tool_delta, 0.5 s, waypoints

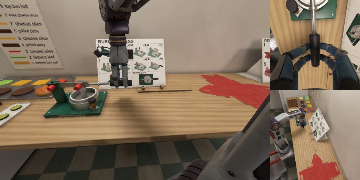R -59 184 370, 0 100 2, -5 -2 100, 19, tips 18 -18 145, 18 18 146, -18 18 146, -18 -17 146. Base. Head -21 31. Camera 291, 0 51 86, 100 0 0

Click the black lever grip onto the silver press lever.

R546498500501501499485t500524488i500465481m500465480r500535480 B500500500
